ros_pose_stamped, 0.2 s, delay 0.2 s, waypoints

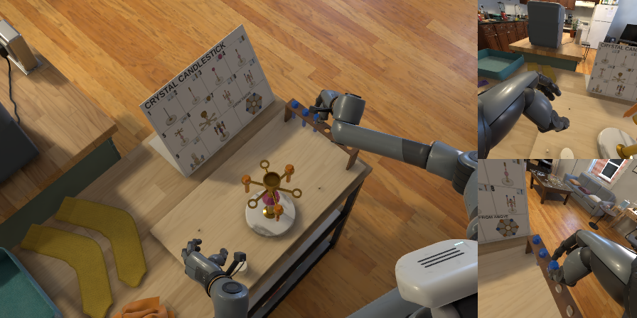R 700 -300 950, 10 22 -97, 82 -56 -4, 9, tips 17 28 124, 25 63 125, 6 44 68, -13 41 61. L 468 188 1012, 47 -46 -76, -69 -72 1, 50, tips 17 -13 124, 27 -79 125, 6 -80 125, -13 -40 67. Camera 68 270 2229, 43 -20 -88, -48 -88 -4
right_pose: {position: {x: 0.6996, y: -0.2996, z: 0.9498}, orientation: {x: -0.880, y: -0.461, z: -0.093, w: 0.074}}
right_gripper: {position: 0.0088}
right_thumb: {thumb_x: 0.0166, thumb_y: 0.0281, thumb_z: 0.1235}
right_index: {index_x: 0.0249, index_y: 0.0630, index_z: 0.1252}
right_middle: {middle_x: 0.0056, middle_y: 0.0437, middle_z: 0.0680}
right_ring: {ring_x: -0.0133, ring_y: 0.0411, ring_z: 0.0607}
left_pose: {position: {x: 0.4676, y: 0.1881, z: 1.0122}, orientation: {x: 0.871, y: -0.346, z: 0.321, w: 0.135}}
left_gripper: {position: 0.0499}
left_thumb: {thumb_x: 0.0170, thumb_y: -0.0132, thumb_z: 0.1236}
left_index: {index_x: 0.0265, index_y: -0.0794, index_z: 0.1247}
left_middle: {middle_x: 0.0056, middle_y: -0.0798, middle_z: 0.1247}
left_ring: {ring_x: -0.0131, ring_y: -0.0404, ring_z: 0.0667}

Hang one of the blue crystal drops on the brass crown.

right_pose: {position: {x: 0.6987, y: -0.2995, z: 0.9906}, orientation: {x: -0.879, y: -0.462, z: -0.092, w: 0.076}}
right_gripper: {position: 0.0000}
right_thumb: {thumb_x: 0.0178, thumb_y: 0.0337, thumb_z: 0.1225}
right_index: {index_x: 0.0250, index_y: 0.0574, index_z: 0.1238}
right_middle: {middle_x: 0.0056, middle_y: 0.0437, middle_z: 0.0677}
right_ring: {ring_x: -0.0132, ring_y: 0.0413, ring_z: 0.0606}
left_pose: {position: {x: 0.4668, y: 0.1879, z: 1.0122}, orientation: {x: 0.871, y: -0.345, z: 0.323, w: 0.135}}
left_gripper: {position: 0.0500}
left_index: {index_x: 0.0261, index_y: -0.0796, index_z: 0.1247}
left_ring: {ring_x: -0.0133, ring_y: -0.0404, ring_z: 0.0668}
